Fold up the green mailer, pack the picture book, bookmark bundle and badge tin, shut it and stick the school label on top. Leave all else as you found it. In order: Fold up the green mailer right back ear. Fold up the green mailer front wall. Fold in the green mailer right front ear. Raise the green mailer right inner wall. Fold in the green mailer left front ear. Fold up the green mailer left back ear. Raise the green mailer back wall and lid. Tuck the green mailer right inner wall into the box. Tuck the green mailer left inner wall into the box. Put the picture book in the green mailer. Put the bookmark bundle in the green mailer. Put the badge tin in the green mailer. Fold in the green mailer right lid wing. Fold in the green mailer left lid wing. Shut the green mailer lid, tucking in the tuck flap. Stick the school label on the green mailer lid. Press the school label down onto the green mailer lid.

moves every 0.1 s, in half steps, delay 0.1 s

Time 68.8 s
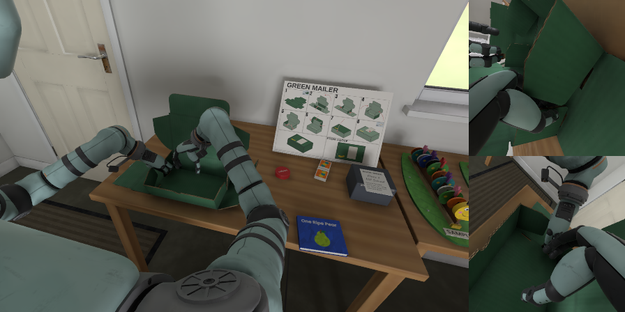C536 R468609390502600500408502538058t513504604i518574605m504575605e523597329 L443628410510587548402500521000t513464602i517453604m503453603e363608351

R481500400497484498500e525524473
R485508406498486496500e522522473 Li500510496m500503500
R489534434497490498500e508534470
R494558467e494542467
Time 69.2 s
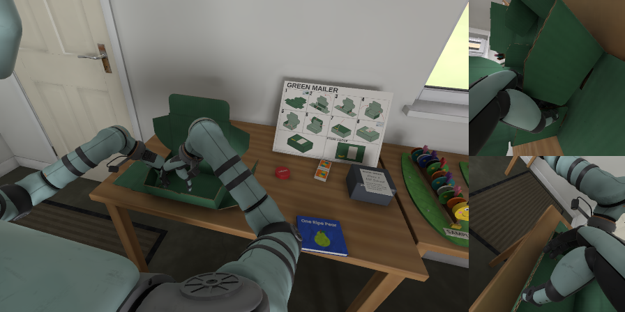C536 R465610370505600500404504529058t513504604i518574605m504575605e529602323 L443628410510587548402500521000t513464602i517454604m503453604e363608351

R500552500e487532479
R508534526498498499500e484514496
R510516538e482500511 L499506497505500499500
R511502541 L499510497511500497500
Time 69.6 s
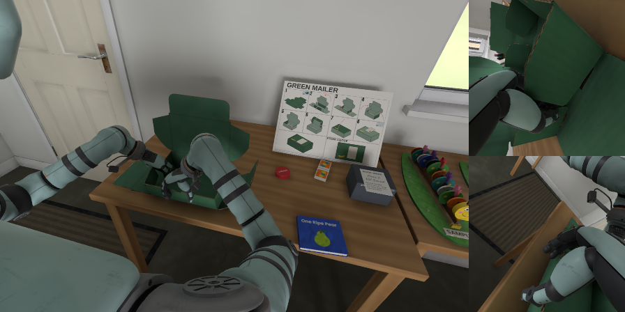C536 R465620371505600498404505527058t513504604i518574605m504575605e527608318 L443628410510587548402500521000t513464602i517454604m503453604e363608351

R508496526 L498512496513500498500
R502498508m499500500 L498512499513500498500
L499514497514500496500
L499516497513498498500
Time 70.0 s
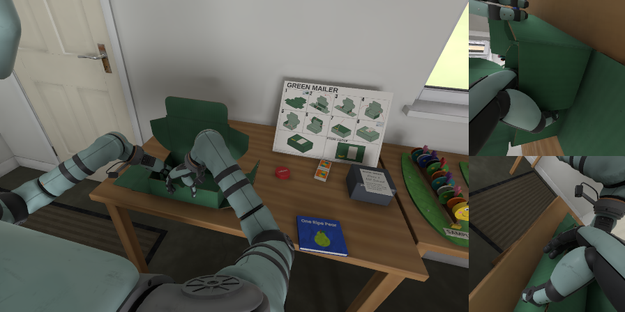C536 R466620376505600498404505527058t512504604i518575605m504574605e526607321 L442629409513582556402500521000t513464602i517454604m503453604e362612348

L498520499513498498500
R504492498500502500500t500497500i500503500m499503500 L498520499513500498500
R516468488502504501500m499504500 Lt502487495i500509496m501505498
R531442481501508503500
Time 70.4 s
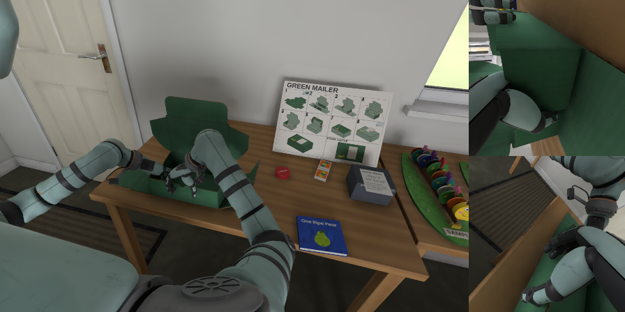C536 R467619375505600499404505528060t512503605i518576605m503576605e526607321 L443630409514576563402501521000t512464602i517454604m503453605e361615343

R554432494501512503500t500494500i500506500m500506500
R573432509501514503500t500497500i500503500m501502500e549462498
R582434514500516504500t500493500i500507500m501507500e547462495
R582438514500518504500t500497500i500502500m500503500e547464490
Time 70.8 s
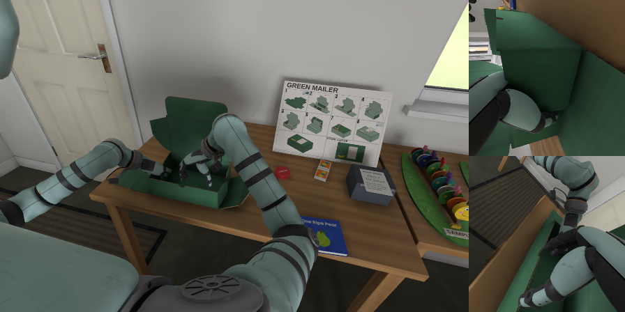C536 R480604375502600500407502537070t512498605i518581605m503581605e536600320 L443630409513577563402500521000t512465603i518454604m504453604e361615344

R581450512501526505500t500493499i500507499m500508500
R578464508501534505500t500495499
R579478503501542505500
R576490500501550505500e536506454
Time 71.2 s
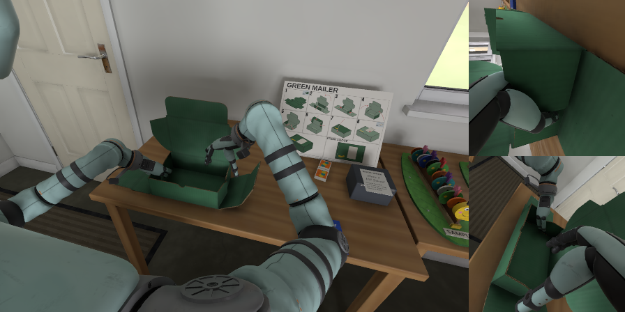C536 R498595377497600501418497556081t512491604i518589604m503588606e547594316 L443630409513577563402500521000t512465603i518455604m504454604e361615344

R575496497501556505500e530512452
R574500496501558505500e530512452
R574500496500556507500e528508451
R572500495500556507500e523506456
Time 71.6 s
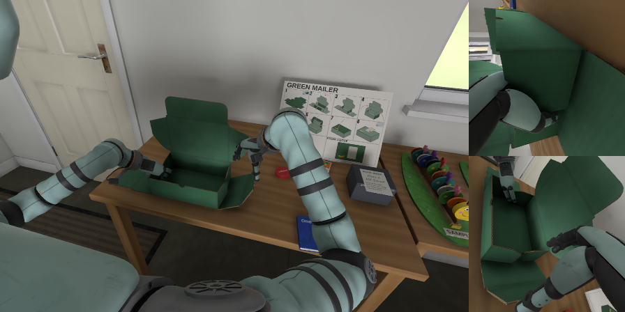C536 R515595377493600504449493586081t512490603i518589604m503589605e555595305 L443630409513577563402500521000t511465603i518455604m504454604e361615344

R565506496503554506500
R553514500505550507500
R535524504508542509500
R514536508514536512500
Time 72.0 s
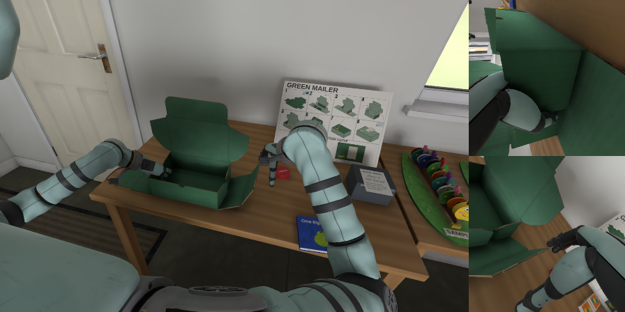C536 R529597377488599510486488598081t512490603i518589604m503589605e559598295 L443630409513577563402500521000t511465603i518455604m504454604e361615344

R498548512517530514500e457572471
R488554514521526516500e442580469
R483556513522524515500
R481558512522524515500
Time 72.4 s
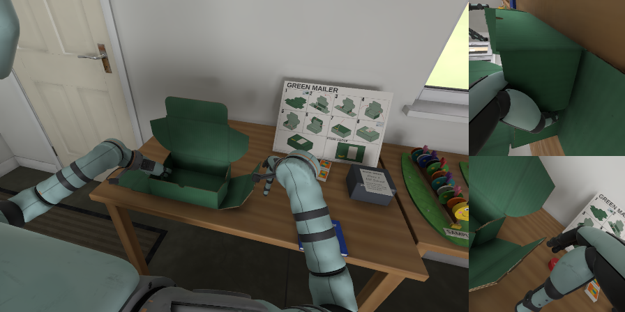C536 R528608380480594527511475596081t512490603i518589604m503589605e551612288 L443630409513577563402500521000t511465603i518455604m504454604e361615344

R480558514523526516500
R483554513522524515500
R489532507512514507500
R495510501
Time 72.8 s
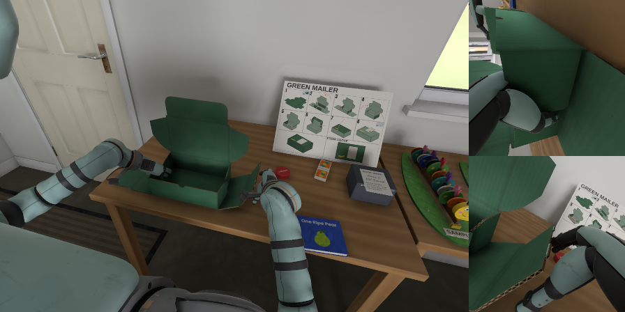C536 R524620383476586545531463588081t512490603i518589604m503589605e536626279 L443630409513577563402500521000t511465603i518455604m504454604e361615344

R499500502
R499498502500500500500
R495498501
R473498510
R452498519500502500500
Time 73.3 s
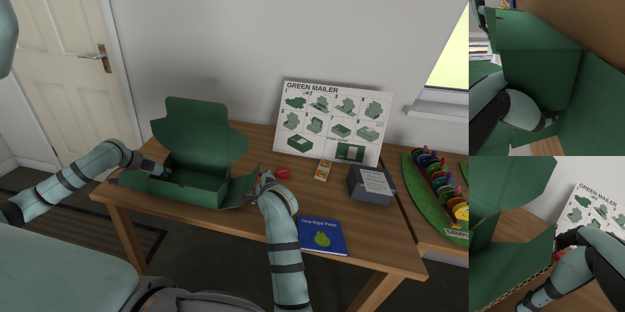C536 R524620383477586546532462587081t512490603i518589604m503589605e534627279 L443630409513577563402500521000t512465603i518455604m504454604e361615344

R454492515502512497500t501499500
R466484508503522490500
R468476507502522480500
R467470509500518472500
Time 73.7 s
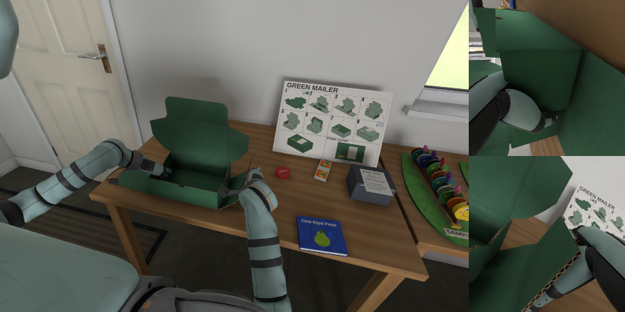C536 R515619386484586549538460583081t513489603i518589604m503589605e524630283 L443630409513577563402500521000t512465603i518455604m504454604e361615344

R464470514502510469500
R461474517502502471500t501501500e494492531
R456482516506486478500t501507502i500496501m500498500e521488519
R460490514507474483500t501514504i500491503m500495501e535488506
